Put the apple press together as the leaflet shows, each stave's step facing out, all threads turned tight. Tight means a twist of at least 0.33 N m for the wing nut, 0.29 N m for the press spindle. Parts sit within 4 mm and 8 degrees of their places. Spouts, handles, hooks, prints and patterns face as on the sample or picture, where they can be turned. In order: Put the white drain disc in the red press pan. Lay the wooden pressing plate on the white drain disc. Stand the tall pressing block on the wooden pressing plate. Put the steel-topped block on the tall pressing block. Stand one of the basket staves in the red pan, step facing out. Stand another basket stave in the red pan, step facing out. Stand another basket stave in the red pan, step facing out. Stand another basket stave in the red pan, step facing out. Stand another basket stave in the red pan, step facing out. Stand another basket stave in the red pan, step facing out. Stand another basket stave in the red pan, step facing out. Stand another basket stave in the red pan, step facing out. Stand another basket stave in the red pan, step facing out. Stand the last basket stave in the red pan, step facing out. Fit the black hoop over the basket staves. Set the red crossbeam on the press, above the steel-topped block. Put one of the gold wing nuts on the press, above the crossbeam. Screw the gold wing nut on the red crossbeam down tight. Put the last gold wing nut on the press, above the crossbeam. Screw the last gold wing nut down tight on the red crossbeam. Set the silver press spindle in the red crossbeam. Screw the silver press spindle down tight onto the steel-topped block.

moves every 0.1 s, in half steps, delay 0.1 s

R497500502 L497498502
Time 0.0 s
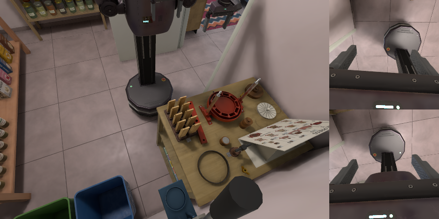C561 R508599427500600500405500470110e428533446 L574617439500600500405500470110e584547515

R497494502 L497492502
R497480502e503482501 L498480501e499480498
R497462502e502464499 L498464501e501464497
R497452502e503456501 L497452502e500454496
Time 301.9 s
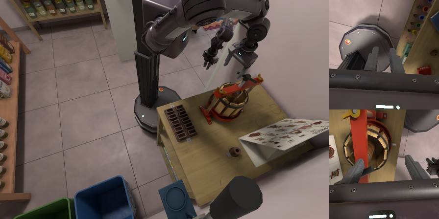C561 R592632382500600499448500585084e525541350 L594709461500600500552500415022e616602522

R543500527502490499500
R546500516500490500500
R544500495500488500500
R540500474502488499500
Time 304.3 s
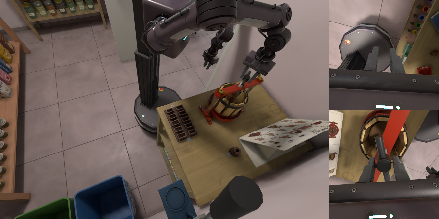C561 R607634369500600500425500566028e534545351 L594709461500600500552500415022e616602522

hold
hold
R496498500502526499500
R496498500502552499500
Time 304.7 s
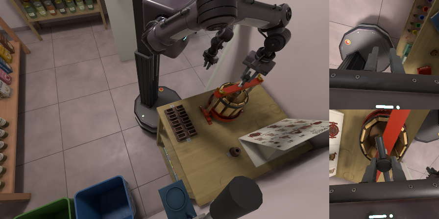C561 R607634369500600500427500568027e534545351 L594709461500600500552500415022e616602522

R496498500501562497500
R496498500501562497500
R496498500501562497500
R497498502501564497500
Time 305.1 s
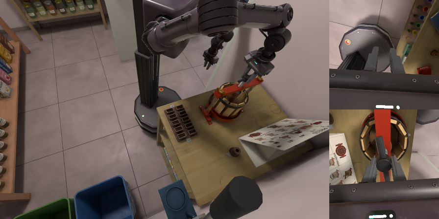C561 R607634369500600500464500593027e535548348 L594709461500600500552500415022e616602522

R497498502501564497500
R495498503501562497500
R495498503501562497500e501502502
R495498503501562497500e500494507
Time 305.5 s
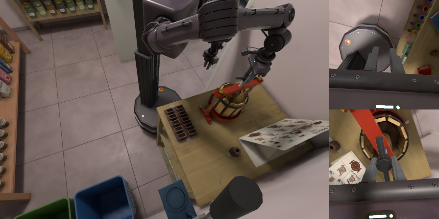C561 R608634369500600500511500599027e536551346 L594709461500600500552500415022e616602522

R495498503501562497500
R495498503501562497500
R495498503502562499500e502500503
R496498505502562499500
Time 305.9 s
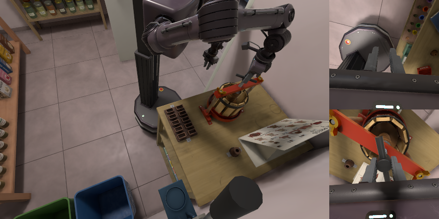C561 R607634369500600500554500584027e536551346 L594709461500600500552500415022e616602522

R496496505500562500500e504504500
R496496505502562499500e503498505
R496496505502562499500
R496496505502564499500
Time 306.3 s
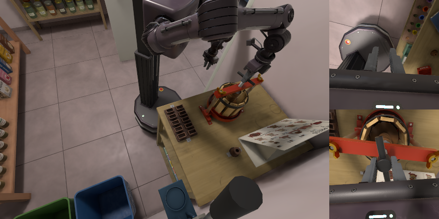C561 R607634369500600500586500551027e536550346 L594709460500600500552500415022e616602522

R496496505502564499500e504500502
R496496505502562499500e501492509
R497496507500548500500
R498496504500532500500
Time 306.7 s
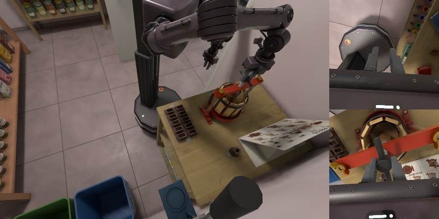C561 R607634369500600500600500509027e535550346 L594709461500600500552500415022e616602522

R498496504501526497500
R497498499500492500500
hold
hold
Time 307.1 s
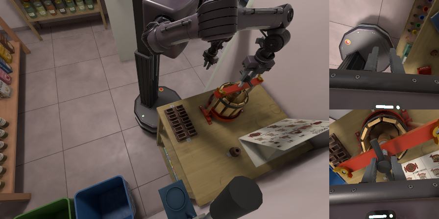C561 R607634369500600500600500505027e536551346 L594709461500600500552500415022e616602522

R497498499500498500500
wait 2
R497498499500502500500
R497498499500514500500
R497500499500536500500e504504500
R497500499500548500500e500496504
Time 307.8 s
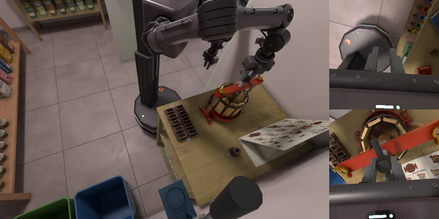C561 R607634369500600500600500502027e536551346 L594709461500600500552500415022e616603522

R497500499500546500500
R497500499500536500500
R497500499500528500500
R497500499500520500500
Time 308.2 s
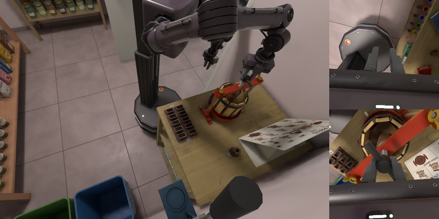C561 R607634369500600500596500474027e536551346 L594709461500600500552500415022e616602522

hold
hold
R497500499500512500520
hold
